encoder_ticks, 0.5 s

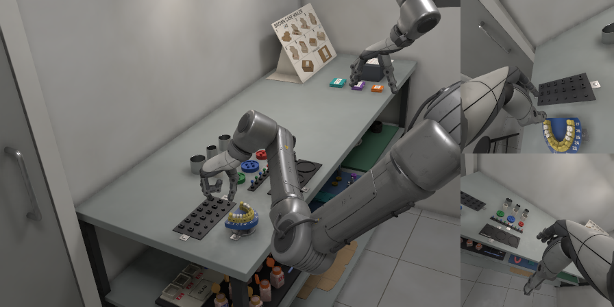R joints 56 77 -45 129 -119 80 -115, 515 -249 308, 0 0 -100, 100 0 0, 104, tips 9 -10 133, 25 112 135, 7 113 135, -11 113 131. L joints 34 20 -35 91 0 -98 75, 692 205 110, 0 0 -100, -80 -60 0, 23, tips 14 -23 134, 17 -78 135, 7 -47 80, -10 -43 71. Torso joints 862. Base. Camera -137 938 843, 64 -60 -48, -72 -69 -8
2689,2928,1538,3515,698,2956,737,104,9,-10,133,25,112,135,7,113,135,-11,113,131,2439,2276,1648,3087,2050,937,2897,23,14,-23,134,17,-78,135,7,-47,80,-10,-43,71,862,0,0,2048

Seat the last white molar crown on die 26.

2689,2928,1538,3515,698,2956,737,104,9,-10,133,25,112,135,7,113,135,-11,113,131,2429,2372,1668,3122,2180,1089,2700,23,14,-23,134,16,-79,135,7,-47,80,-10,-43,70,862,0,0,2048
